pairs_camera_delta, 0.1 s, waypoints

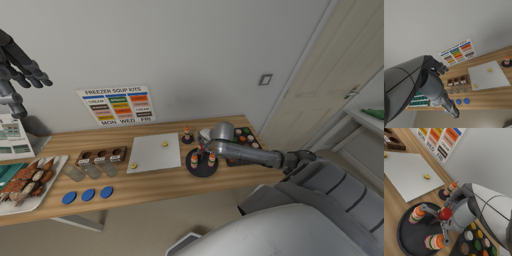R 65 102 727, 1 71 70, -49 -61 62, 36, tips 14 25 134, 26 77 135, 7 77 135, -11 43 68. L -308 -68 248, 0 71 70, 49 61 -62, 104, tips 9 10 133, 25 -112 135, 6 -113 135, -11 -113 131. Base. Head -29 44. Camera 762, 0 -71 -70

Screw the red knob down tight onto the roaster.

R: position x=+0 y=+0 z=+0 rotation rx=-0.7 ry=-27.6 rz=-26.5 grip=-1 thumb thumb_x=+0 thumb_y=+0 thumb_z=+0 index index_x=+0 index_y=+0 index_z=+0 middle middle_x=+0 middle_y=+0 middle_z=+0 ring ring_x=+0 ring_y=+0 ring_z=+4 | L: position x=+0 y=+0 z=+1 | base forward=+0 left=+0 turn_left=+0.0 | head pan=-0.4 tilt=+0.0
